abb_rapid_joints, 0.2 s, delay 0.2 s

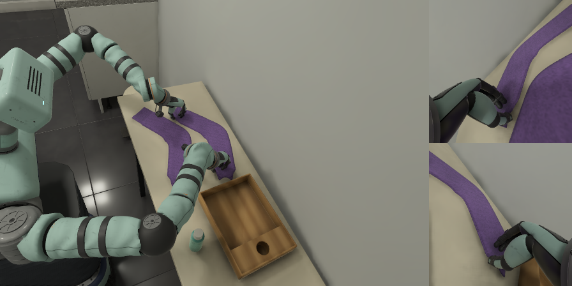R joints 115 55 -94 87 -127 57 -136, 703 -117 834, 8 2 -100, 98 20 8, 18, tips 12 22 105, 17 52 106, 3 53 105. L joints 115 64 -94 105 80 -77 107, 646 164 834, 7 1 -100, -99 -13 -7, 17, tips 11 -23 105, 18 -53 105, 4 -52 106. Torso joints 94. Base. Camera 352 -586 1690, 35 52 -78, 91 -40 14
T_ROB_R: MoveAbsJ [114.9,55.4,-94.2,86.8,-126.8,57.2,-136.3], vmax, fine, tool0;
T_ROB_R: g_MoveTo 17.7;
T_ROB_R: Set_thumb [12.1,22.2,104.7];
T_ROB_R: Set_index [17.4,51.9,105.8];
T_ROB_R: Set_middle [3.4,53.2,105.4];
T_ROB_L: MoveAbsJ [114.8,64.4,-93.5,104.9,80.3,-77.2,106.6], vmax, fine, tool0;
T_ROB_L: g_MoveTo 17.3;
T_ROB_L: Set_thumb [11.3,-23.0,104.7];
T_ROB_L: Set_index [17.7,-53.3,105.4];
T_ROB_L: Set_middle [3.5,-52.5,105.6];
Set_torso [93.8];
Set_base [0.0,0.0,0.0];

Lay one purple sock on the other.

T_ROB_R: MoveAbsJ [114.5,55.0,-94.3,86.3,-127.3,56.7,-135.9], vmax, fine, tool0;
T_ROB_R: g_MoveTo 0.2;
T_ROB_R: Set_thumb [12.2,30.9,104.7];
T_ROB_R: Set_index [17.4,41.4,105.5];
T_ROB_R: Set_middle [3.4,44.1,105.5];
T_ROB_L: MoveAbsJ [114.3,64.2,-93.6,104.5,79.4,-76.7,106.6], vmax, fine, tool0;
T_ROB_L: g_MoveTo 0.8;
T_ROB_L: Set_thumb [12.5,-31.8,104.7];
T_ROB_L: Set_index [17.7,-45.1,105.4];
T_ROB_L: Set_middle [3.5,-42.9,105.3];
Set_torso [92.8];
Set_base [0.1,0.0,0.0];
